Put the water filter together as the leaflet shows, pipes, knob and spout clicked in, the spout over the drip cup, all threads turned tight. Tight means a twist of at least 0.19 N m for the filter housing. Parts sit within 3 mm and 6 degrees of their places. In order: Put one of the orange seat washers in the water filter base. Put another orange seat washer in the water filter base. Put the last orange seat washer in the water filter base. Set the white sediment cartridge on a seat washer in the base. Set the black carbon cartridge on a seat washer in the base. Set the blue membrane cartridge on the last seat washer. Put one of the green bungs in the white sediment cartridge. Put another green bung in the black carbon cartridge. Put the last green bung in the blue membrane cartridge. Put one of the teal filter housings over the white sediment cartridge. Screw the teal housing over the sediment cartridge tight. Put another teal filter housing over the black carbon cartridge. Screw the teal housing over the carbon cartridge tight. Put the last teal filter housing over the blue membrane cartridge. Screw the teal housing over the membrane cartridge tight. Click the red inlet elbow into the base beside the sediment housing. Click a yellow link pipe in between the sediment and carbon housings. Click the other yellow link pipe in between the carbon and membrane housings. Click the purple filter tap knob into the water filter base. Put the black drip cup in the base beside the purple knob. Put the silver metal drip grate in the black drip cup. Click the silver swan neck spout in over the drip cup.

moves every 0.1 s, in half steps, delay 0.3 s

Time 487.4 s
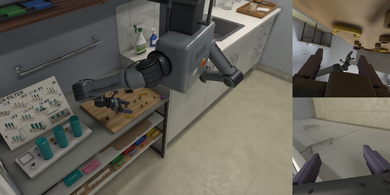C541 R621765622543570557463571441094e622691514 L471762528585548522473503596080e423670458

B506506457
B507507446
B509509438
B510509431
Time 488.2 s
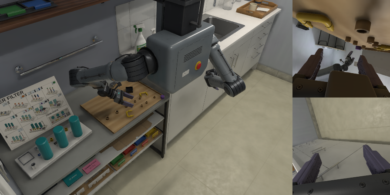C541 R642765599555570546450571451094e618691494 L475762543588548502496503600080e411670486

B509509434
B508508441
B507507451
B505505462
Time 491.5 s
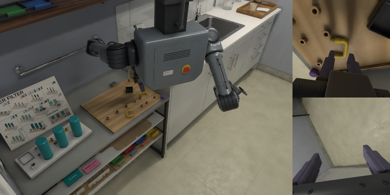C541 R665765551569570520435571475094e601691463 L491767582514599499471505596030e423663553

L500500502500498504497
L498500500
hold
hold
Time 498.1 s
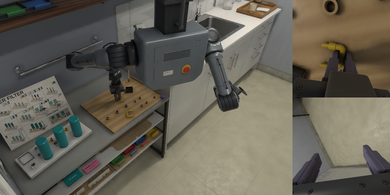C541 R665765551569570520435571475094e601691463 L445777565500600500407500463024e397670524

hold
L500482500504504500500
L500468502508508497505
L500472504513516493500
L502482506519524490509
L502490504521528490500
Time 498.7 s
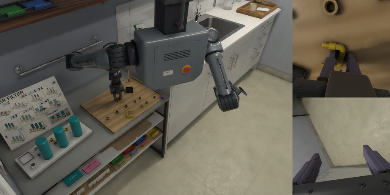C541 R665765551569570521435571475094e601691463 L445776565500600501407501464028e396669523

L504492504521530490508
L504492506523530490500
L504494506523528490504
L502496504523528490500
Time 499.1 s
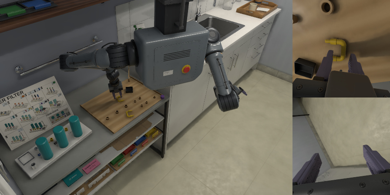C541 R665765551568570521435571474094e601691463 L445771566507599513402510481037e390666515

L504494504523528490504
L504494504523528490500
L504494504523528490504
L504494504523528490500
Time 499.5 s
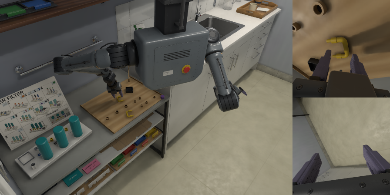C541 R665765551568570521435571474094e601691463 L446770568519594527402518505046e386664505

L506494503523530490504
L506496502523530490500e497494484
L504496502521528490504
L504494502521528490500
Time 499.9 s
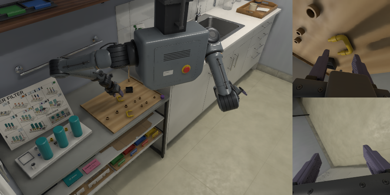C541 R665765551568570520435571474094e601691463 L447769568533587537407522529054e384663497

L504494500523528490504
L506494500523528490500
L506496500521528490504
L506496502521528490500
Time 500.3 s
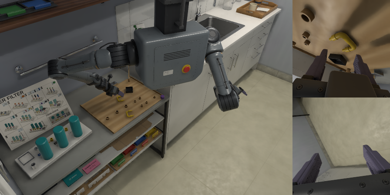C541 R665765551568570520435571475094e601691463 L448767569548577542418522553062e383662494

L504494500523528488504
L504494498523528490500
L504494498521528490504
L506496500521528490500
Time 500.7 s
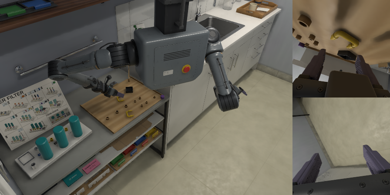C541 R665765551568570521435571475094e601691463 L450766569562566542433517572070e384663493

L506496500521528490500
L504496498517524493500
L502496498514516495500
L500498500508508497500
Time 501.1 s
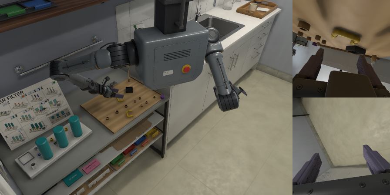C541 R665765551569570520435571474094e601691463 L451765568576553538452507587078e385665496

L500500498502502498503
L500500500
hold
hold
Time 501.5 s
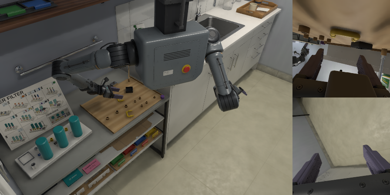C541 R665765551569570520435571475094e601691463 L451764568583546532464500593078e386667499

hold
hold
L502524500
L504548500500500502500
L504548498
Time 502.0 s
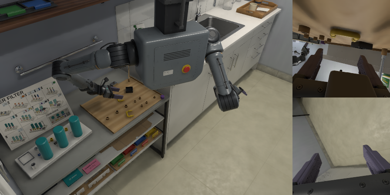C541 R665765551569570520435571475094e601691463 L451764568583546532463500593081e386667499

L502536498
L498520500
hold
hold
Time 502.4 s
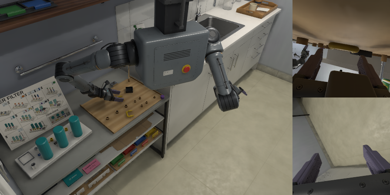C541 R665765551569570520435571475094e601691463 L452772568583546532464500593081e388672502

L500500498498500500460
L500500498498500500460
L500500500500500500460
hold
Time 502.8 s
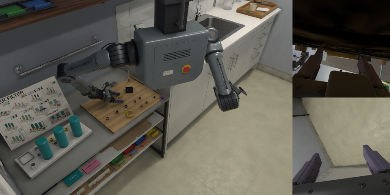C541 R665765551569570520435571475094e601691463 L452774568582546532464500593081e389674502

L500500500500500500460
L500500500500500500460
L500500500500500500490
L500500500500500500490
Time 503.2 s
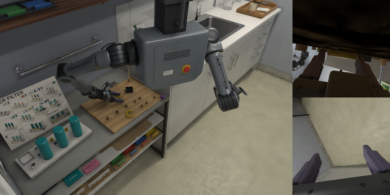C541 R665765551569570520435571475094e601691463 L452774568582547532464500593063e389674502

L500500500500500500490
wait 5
L504478500500502504500
L508460497503504508500
L512466497503508518500
L520482494504514528500
L526494496507518532500
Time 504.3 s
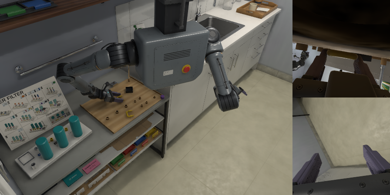C541 R665765551569570520435571474094e601691463 L452773568582547532464500593062e389672502

L524500496507518532500
L522502494505518532500e501478532
L522502494505518532500e501476532
L522500496507516532500e505482532
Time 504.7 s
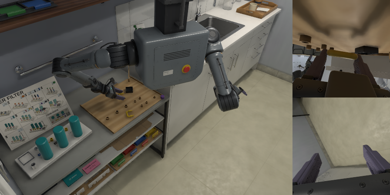C541 R665765551569570520435571475094e601691463 L456768567575561527474490596062e386664503

L522500494507516532500
L522500496507516532500
L520500496504516530500
L520500496505518532500
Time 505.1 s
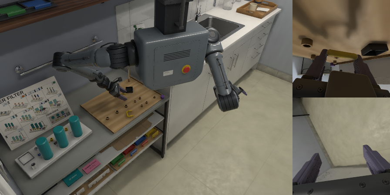C541 R665765551569570521435571475094e601691463 L461768566561576521490481598062e386660510

L520500496507518532500
L522500496507516532500
L522498496505516532500
L520498498505516532500
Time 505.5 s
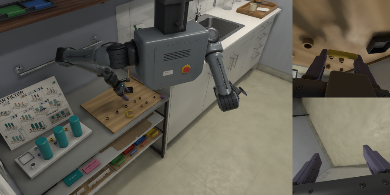C541 R665765551569570520435571475094e601691463 L464768565547587518505477597062e389657518

L520498498507516532500
L520498496507516532500
L520498496505518532500
L520496498505518532500
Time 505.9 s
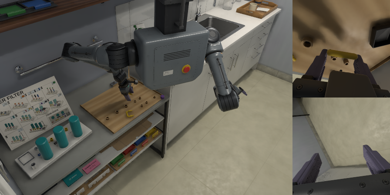C541 R665765551569570520435571475094e601691463 L470768564524595518526476594062e395657530

L518496499507516532500
L520496498507516532500
L520496498505516532500
L520496498505516534500
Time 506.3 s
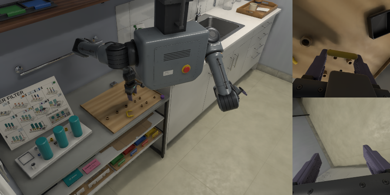C541 R665765551569570520435571475094e601691463 L474767563504598521543480588062e408657544

L520496498507516534500e615516551
L522496498507516532500e624506546
L520498500504516530500e625498536
L514508501504512526500e604504522
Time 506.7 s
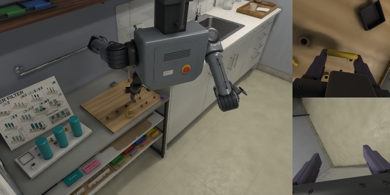C541 R665765551569570520435571475094e601691463 L478766563483595526558488581062e428660557

L510518499503508518500e575510508
L504514498e538508501
hold
L498500500500500500500
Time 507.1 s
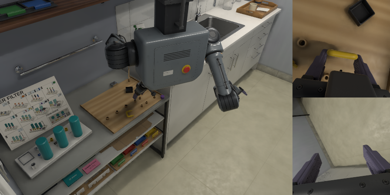C541 R665765551569570520435571475094e601691463 L482766563467588533569498573062e453661564

hold
L500502500
L500508500
L498512498
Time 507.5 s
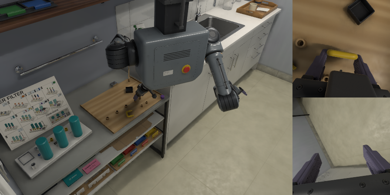C541 R665765551568570521435571475094e601691463 L483768563464587535570500572062e458662564

L498514498
L498514500
hold
hold
